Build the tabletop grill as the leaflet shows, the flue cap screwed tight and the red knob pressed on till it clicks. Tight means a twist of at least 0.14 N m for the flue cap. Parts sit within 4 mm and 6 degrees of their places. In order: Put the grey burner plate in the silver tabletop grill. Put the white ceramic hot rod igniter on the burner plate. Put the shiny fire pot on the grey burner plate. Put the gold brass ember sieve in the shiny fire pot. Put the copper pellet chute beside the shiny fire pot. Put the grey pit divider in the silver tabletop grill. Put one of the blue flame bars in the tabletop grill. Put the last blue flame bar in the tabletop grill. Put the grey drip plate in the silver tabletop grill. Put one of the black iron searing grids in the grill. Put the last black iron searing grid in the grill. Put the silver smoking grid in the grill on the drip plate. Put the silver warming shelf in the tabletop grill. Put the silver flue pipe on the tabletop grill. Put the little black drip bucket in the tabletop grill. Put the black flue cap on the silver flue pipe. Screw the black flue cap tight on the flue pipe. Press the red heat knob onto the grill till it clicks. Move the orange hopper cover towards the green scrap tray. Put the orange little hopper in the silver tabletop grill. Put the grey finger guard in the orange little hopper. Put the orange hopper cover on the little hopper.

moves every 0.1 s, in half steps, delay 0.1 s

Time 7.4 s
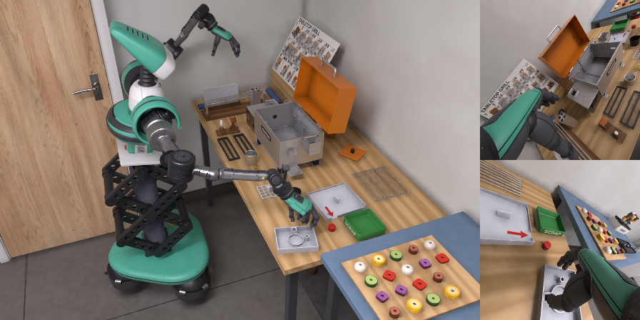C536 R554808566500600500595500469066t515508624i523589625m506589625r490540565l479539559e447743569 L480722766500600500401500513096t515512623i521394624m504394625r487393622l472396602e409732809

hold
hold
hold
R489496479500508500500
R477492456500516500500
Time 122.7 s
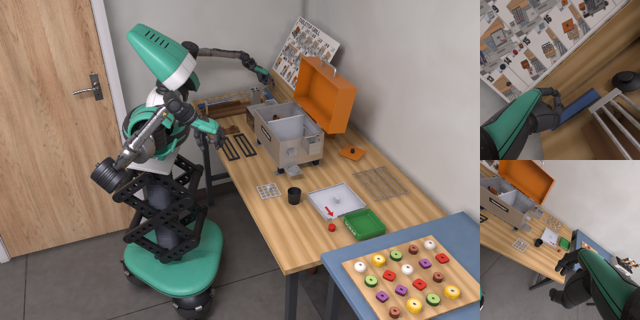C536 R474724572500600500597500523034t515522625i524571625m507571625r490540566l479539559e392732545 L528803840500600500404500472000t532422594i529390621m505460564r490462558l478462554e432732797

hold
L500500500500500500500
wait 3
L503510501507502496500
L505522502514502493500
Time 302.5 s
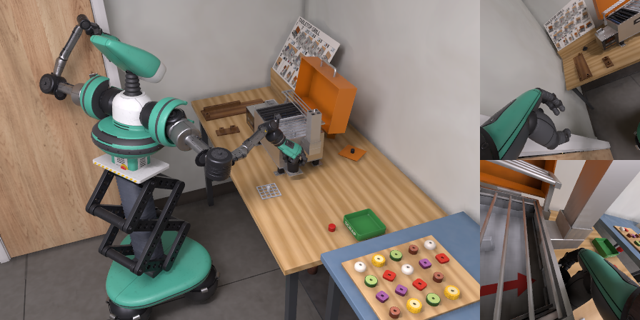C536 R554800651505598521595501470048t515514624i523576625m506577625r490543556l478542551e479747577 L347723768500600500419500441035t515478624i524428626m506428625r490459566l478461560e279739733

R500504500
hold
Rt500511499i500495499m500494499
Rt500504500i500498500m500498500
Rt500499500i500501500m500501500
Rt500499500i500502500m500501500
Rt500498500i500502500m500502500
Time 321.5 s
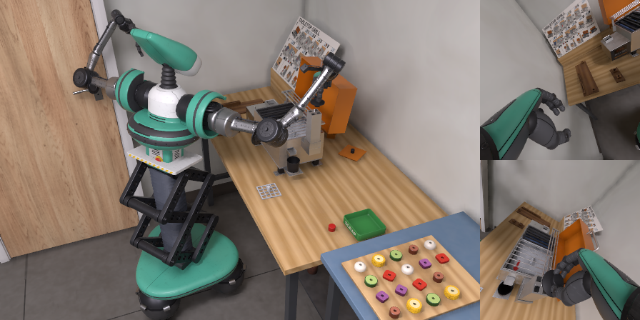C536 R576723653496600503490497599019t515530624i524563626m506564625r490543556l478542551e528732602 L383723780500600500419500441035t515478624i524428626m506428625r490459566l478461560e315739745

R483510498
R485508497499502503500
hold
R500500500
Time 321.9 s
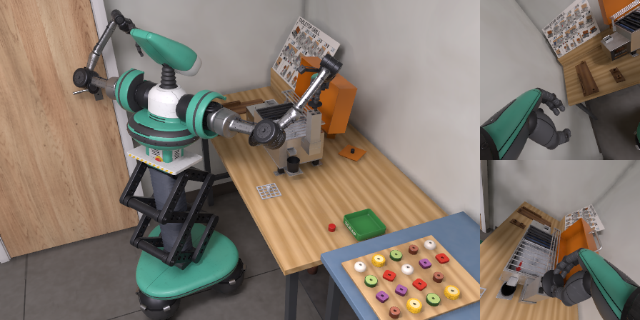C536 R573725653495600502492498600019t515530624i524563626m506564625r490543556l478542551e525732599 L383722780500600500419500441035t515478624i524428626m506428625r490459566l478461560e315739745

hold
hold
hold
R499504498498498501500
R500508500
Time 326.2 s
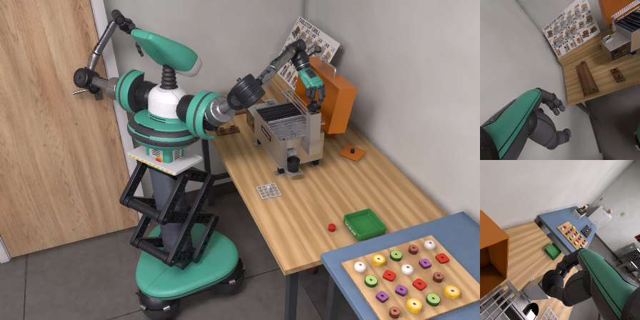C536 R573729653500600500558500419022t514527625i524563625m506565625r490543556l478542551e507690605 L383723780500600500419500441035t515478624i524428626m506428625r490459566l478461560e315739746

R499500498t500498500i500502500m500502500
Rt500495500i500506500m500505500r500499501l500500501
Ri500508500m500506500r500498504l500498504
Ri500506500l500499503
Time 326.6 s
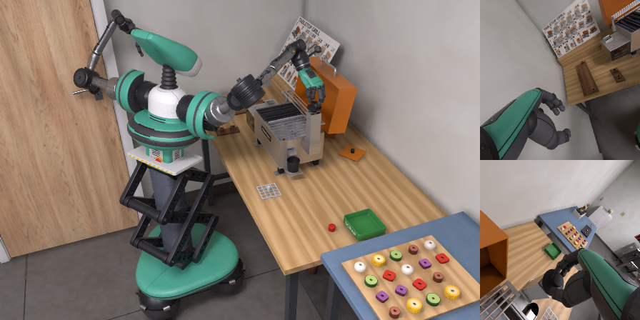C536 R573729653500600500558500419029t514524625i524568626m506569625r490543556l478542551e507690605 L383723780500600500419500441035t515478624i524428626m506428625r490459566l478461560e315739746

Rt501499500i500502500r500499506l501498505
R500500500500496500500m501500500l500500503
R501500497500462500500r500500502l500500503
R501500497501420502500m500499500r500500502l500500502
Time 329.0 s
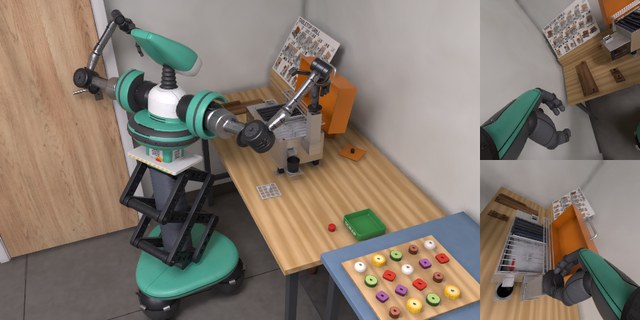C536 R573729653500600500515500599023t515528625i524564626m506566626r490540566l479539560e515727590 L383723780500600500419500441035t515478624i524428626m506428625r490459566l478461560e315739746

Rt500504499i500498499m500498499
Rt501514496i499495498m500494497r500500498l500501498
Rt502519495i498494498m500492497r500500497l501500497
Ri498493498l501501497
Rm500492497r500500497l501501497
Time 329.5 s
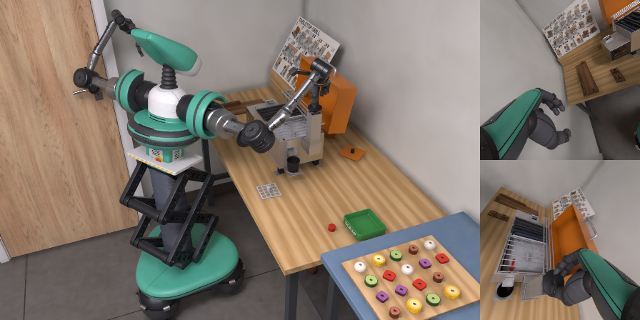C536 R573729653500600500515500599019t515530624i524563626m506565625r490540564l479539557e515727590 L383723780500600500419500441035t515478624i524428626m506428625r490459566l478461560e315739746

Ri499492497r500500497
R500498500500506500500t501516495l500500498
R500498500500540500500r500500497l500500498
R500500500498582501500
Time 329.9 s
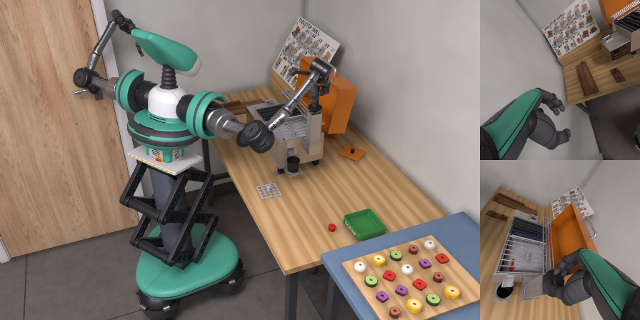C536 R573729653499600500519500598019t515530624i524562625m506565625r490540561l479540555e515727590 L383723780500600500419500441035t515478624i524428626m506428625r490459566l478461560e315739746

R498498501498606501500t502517495m499491497r500501497l500501498
R498498501500610500500t503519494i498491497m499489496l500501498
R500498500501610497500t503522493
R501498502499610498500t503523492i498490497m500488495r499501499l500501499
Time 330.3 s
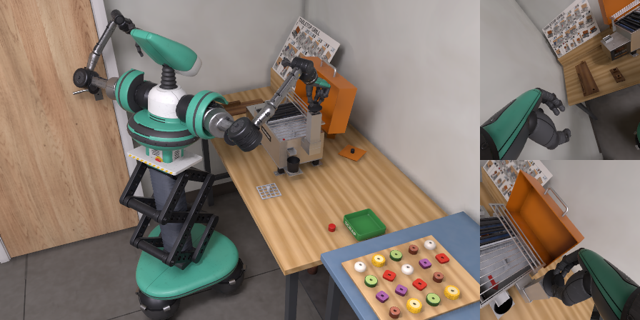C536 R573729653499600500585501552019t514530624i524562625m506565625r490541557l478541552e501718583 L383723780500600500419500441035t515478624i524428626m506428625r490459566l478461560e315739746

R499498503500610500500l500501499e490432523
R499498503500610500500r500501499
R499498503500610500500
R500498504500610500500
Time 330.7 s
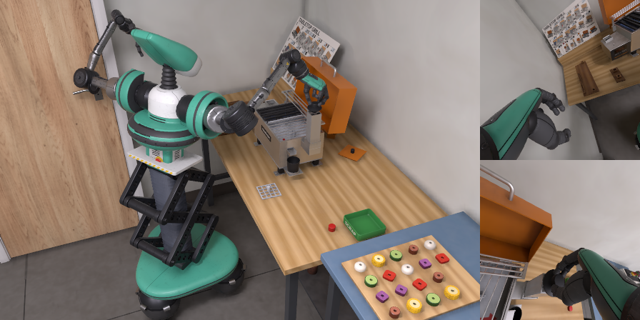C536 R573730653499600500597501476018t514530624i524562625m506565625r490542556l478542551e501703590 L383723780500600500419500441035t515478624i524428626m506428625r490459566l478461560e315739746

R499496503502610499500t504522492r499502499
R499496503500606500500
R499498503500570500500
R501498502500528500500
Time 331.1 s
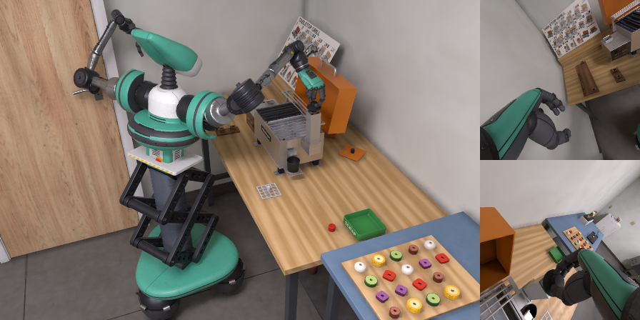C536 R573730653499600500560500420018t515530624i524562625m506565625r489543556l478542551e508692604 L383723780500600500419500441035t515478624i524428626m506428625r490459566l478461560e315739746

hold
R499496498500500500500
hold
R498498501
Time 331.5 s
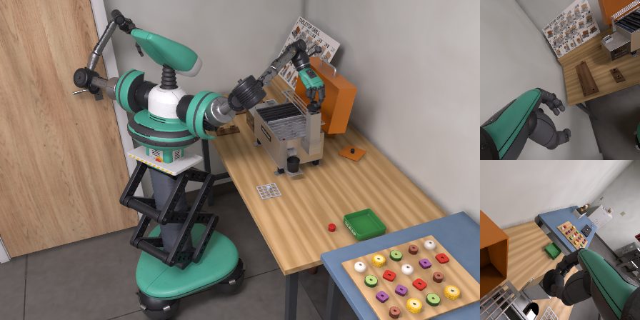C536 R573729653499600500558500418018t515530624i524562625m506565625r489543556l478542551e508691605 L383722780500600500419500441035t515478624i524428626m506428625r490459566l478461560e315739746

Rt502518494i499492497m500490496
Rt501507498i499497499m500496499
Rt500499500i500501500m500501500
Rt500499500
R500498500t500499500i500502500m500502500
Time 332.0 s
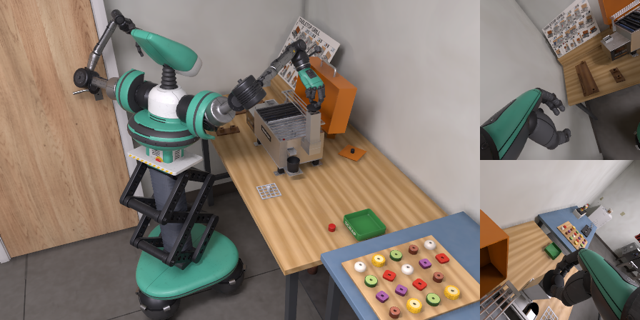C536 R573730653499600500558500418021t515528624i524563625m506566626r489543556l478542551e508691605 L383723780500600500419500441035t515478624i524428626m506428625r490459566l478461560e315739746

Rt500498500i500502500m500502500
Rt500495500i500506500m500505500r500499501l500500501
Rt500494500i500507500m500505500r500498504l501498503
Rt500496500r500499503l501497504
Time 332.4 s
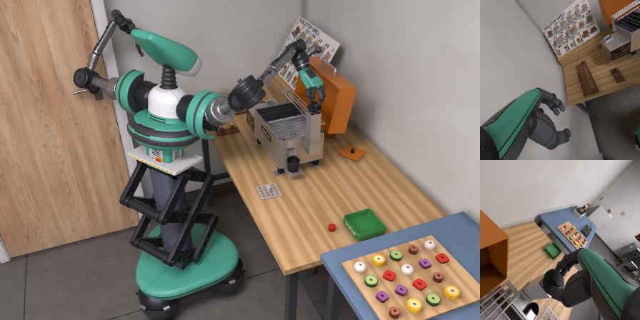C536 R573729653499600500558500418029t515525624i524567625m506570626r490543556l478542551e508691605 L383723780500600500419500441035t515478624i524428626m506428625r490459566l478461560e315739746

Rm500501500r500498506l500499503
R500500500500496500500m500499500r500500504l500499502
R501500497500460500500r500500504l500500502e483516468
R501500497500420500500r500501503
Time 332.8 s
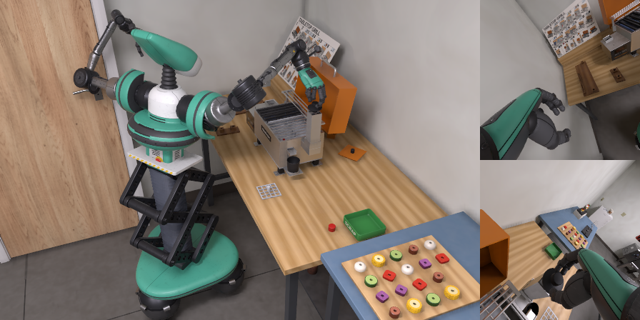C536 R573729653499600500566500425034t515522624i524571625m506572626r490541563l478540556e507692603 L383723780500600500419500441035t515478624i524428626m506428625r490459566l478461560e315739746

R499500494500396500500r500500502l501500502
R498500496500392500500r500500502e469574428
R501500497500390500500r500499501l500500502
R500502500500390500500r500499501l500500502
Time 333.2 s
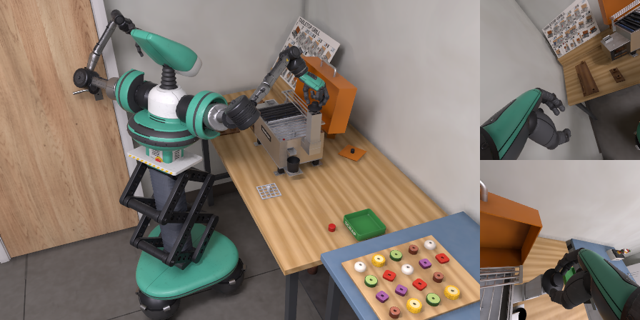C536 R573729653499600500598501482034t515522624i524571625m506572626r490541565l479540557e502703591 L383723780500600500419500441035t515478624i524428626m506428625r490459566l478461560e315739746

R500502500500390500500
R501500497500390500500
R501500497500390500500
R501500497502390499500
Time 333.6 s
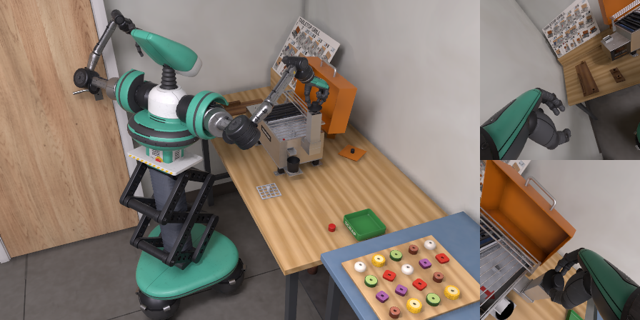C536 R573729653499600500582501558034t515522624i524571625m506572626r490540566l478540559e502719584 L383723780500600500419500441035t515478624i524428626m506428625r490459566l478461560e315740746

R500500500502390499500
R500500500499396498500
R500500500499430498500
R499500498500470500500
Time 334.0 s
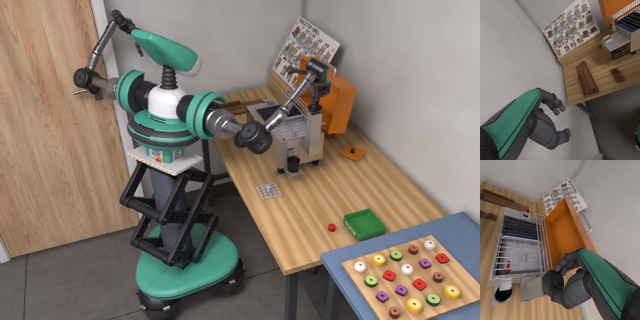C536 R573729653500600500521500598034t515522624i524571625m506571626r490540566l478540559e513727588 L383723780500600500419500441035t515478624i524428626m506428625r490459566l478461560e315740746

hold
R499498498
hold
Rt500502500i500498500m500497500
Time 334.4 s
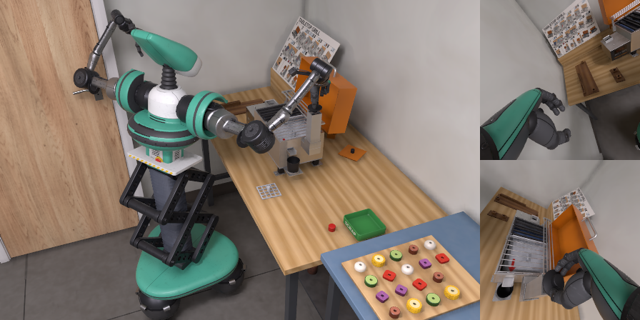C536 R573729653500600500515500599034t515522624i524571625m506571626r490540566l478540559e515728590 L383723780500600500419500441035t515478624i524428626m506428625r490459566l478461560e315739746

Rt500505500i500495500m500494500
hold
Rt500505500i500495500m500494500
Rt500504500i500495500m500494500
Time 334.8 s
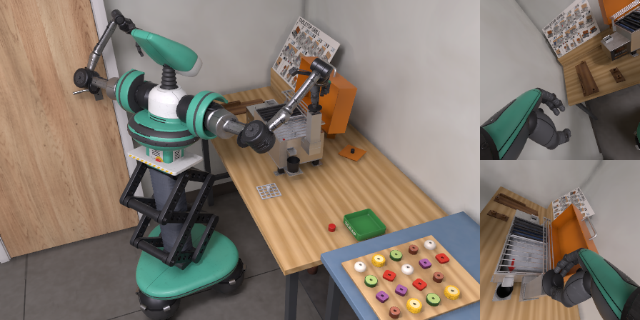C536 R573729653500600500515500599025t515527624i524567625m506566626r490540566l478540559e515728590 L383723780500600500419500441035t515478624i524428626m506428625r490459566l478461560e315740746

Rt500504500i500495500m500499499
Rt500499500i500495500m500500499
Rt500502500i500499500m500497499
R500500500500504500500t500510498i499496499m500492498r500500499
R498500501498540501500t501518495i498494498m500490497r500500497l501500497
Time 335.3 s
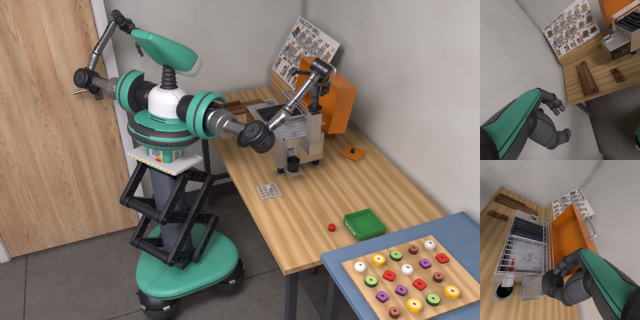C536 R573729653500600500515500599022t515527625i524563626m506564626r490540566l478540559e515728590 L383723780500600500419500441035t515478624i524428626m506428625r490459566l478461560e315739746

R498500501498582501500t502518494i498493497
R499500498500606500500t502520494i499491497m499489496r500500497
R499500498500610500500t503521493i499490497m499487495r500500497l501501498
R500498500500610500500t503523493i498489497m499486495l501501498
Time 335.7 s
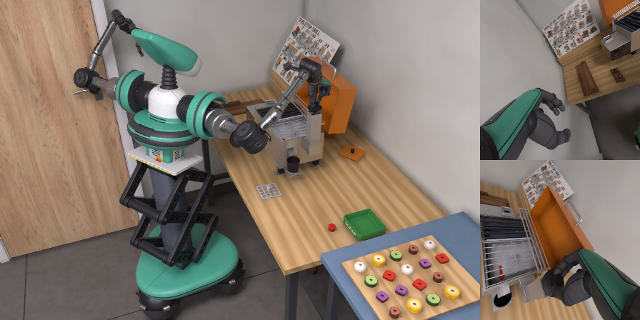C536 R573729653499600500566501575019t515529624i524562625m506564626r490540562l479540556e504721584 L383723780500600500419500441035t515478624i524428626m506428625r490459566l478461560e315739746

R501498502499610498500t503524492r500500497l500500498
R499498503499610498500r500501497l500500498
R499498503499610498500l500500498
R499498503500610500500
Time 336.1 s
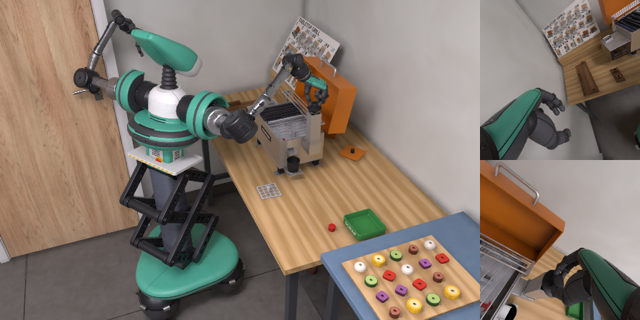C536 R573729653499600500600501506019t515529625i523561625m506563626r490541559l479540554e500707588 L383723780500600500419500441035t515478624i524428626m506428625r490459566l478461560e315739746

R499498503502610499500r500501498l500501498
R499498503502610499500
R500498504500606500500
R500498504500570500500r500501499l500501499
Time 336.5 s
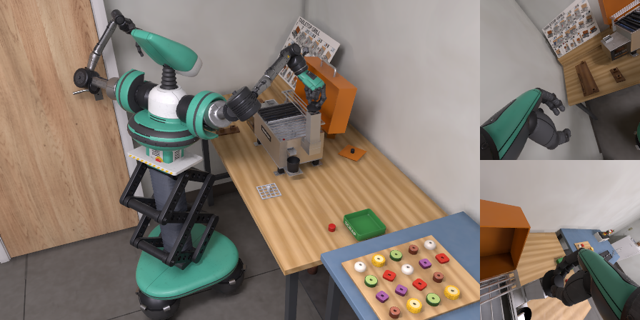C536 R573730653500600500574500433019t515529625i523561625m506563626r490542557l478541552e506693602 L383722780500600500419500441035t515478624i524428626m506428625r490459566l478461560e315739746

R501498502500528500500
hold
R498498496
Rt502520494i499492497m500490496
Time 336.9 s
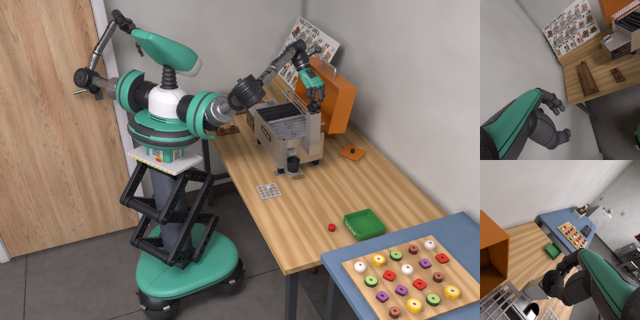C536 R573730653500600500558500418019t515529625i523561625m506563626r490542556l478542551e507691605 L383722780500600500419500441035t515478624i524428626m506428625r490459566l478461560e315739746

Rt501508498i500497499m500496499
Rt500499500i500501500m500501500
Rt500499500m500501500
Rt500498500i499502500m500502500
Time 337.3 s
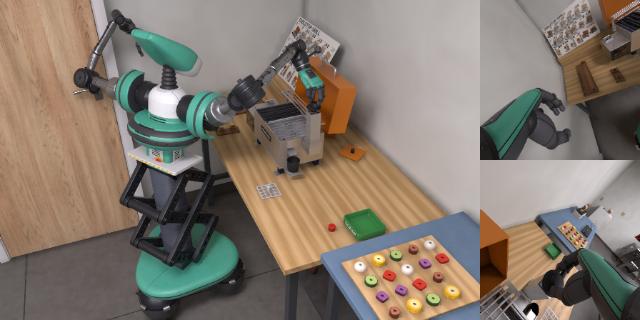C536 R573730653500600500558500419021t515527625i524562625m506564626r490542556l478542551e507691605 L383723780500600500419500441035t515478624i524428626m506428625r490459566l478461560e315739746

Rt500498500i500502500m500502500
Rt500496500i500506500m500505500r500500501l500499501
Rt500495499i500508499m500506499r500500503l500498503
Rt500497500i500506500r500499503l501497504
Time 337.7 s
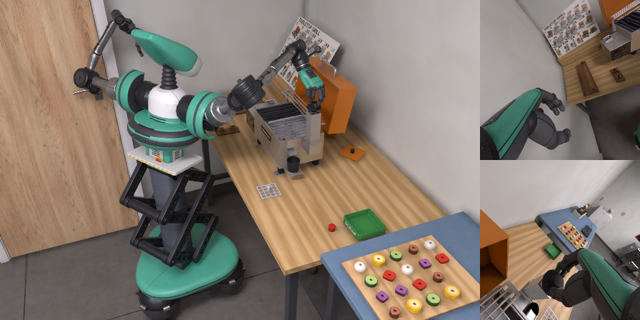C536 R573729653500600500558500419029t515524625i523567626m506568626r490542557l478542551e507691605 L383723780500600500419500441035t515478624i524428626m506428625r490459566l478461560e315739746

Rt500499500r500498507l501498505
R500500500500496500500
R499500498500462500500m501500500r500500504
R501500497500420500500r500500502l500500502e474542437
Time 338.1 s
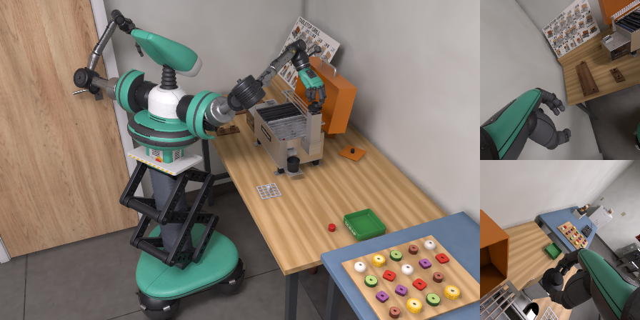C536 R573729653499600500559500419035t515522625i523572626m506572625r490540563l479539556e507691605 L383723780500600500419500441035t515478624i524428626m506428625r490459566l478461560e315739746

R500500496500396500500r500500502
R499500494500392500500l500500502
R499502498500390500500e475578439
R500500500500390500500
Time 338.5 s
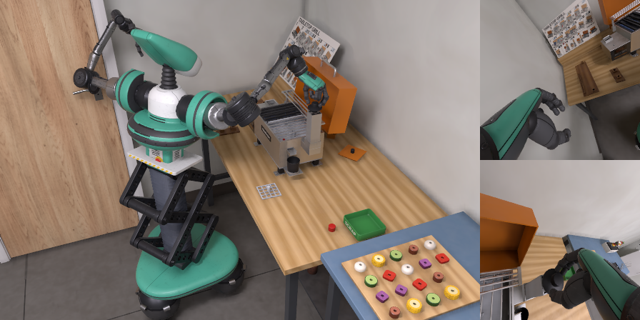C536 R573729653499600500596501472035t515522625i523572626m507572625r490540565l478539558e502703591 L383722780500600500419500441035t515478624i524428626m506428625r490459566l478461560e315739746

R500500500500390500500
R501500497500390500500
R501500497500390500500
R501500497502390499500
